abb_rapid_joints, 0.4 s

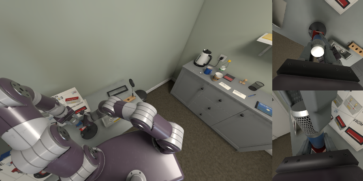R joints -49 57 37 58 124 45 26, 354 354 197, 0 90 -44, 100 -1 -1, 43. L joints 29 23 13 118 0 27 -167, 355 351 283, 0 0 -100, 67 -74 0, 42. Torso joints 855. Base. Camera 15 -17 924, 59 -16 -79, -27 -96 0
T_ROB_R: MoveAbsJ [-49.3,57.4,36.6,57.6,123.8,44.6,26.5], vmax, fine, tool0;
T_ROB_R: g_MoveTo 43.4;
T_ROB_L: MoveAbsJ [28.7,22.7,13.0,117.5,0.3,26.8,-167.0], vmax, fine, tool0;
T_ROB_L: g_MoveTo 42.4;
Set_torso [855.2];
Set_base [0.0,0.0,0.0];

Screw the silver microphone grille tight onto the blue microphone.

T_ROB_R: MoveAbsJ [-49.4,57.5,36.5,57.5,123.7,44.6,26.7], vmax, fine, tool0;
T_ROB_R: g_MoveTo 33.6;
T_ROB_L: MoveAbsJ [28.9,22.6,13.1,117.6,1.1,26.5,-168.0], vmax, fine, tool0;
T_ROB_L: g_MoveTo 57.4;
Set_base [0.0,0.2,0.0];
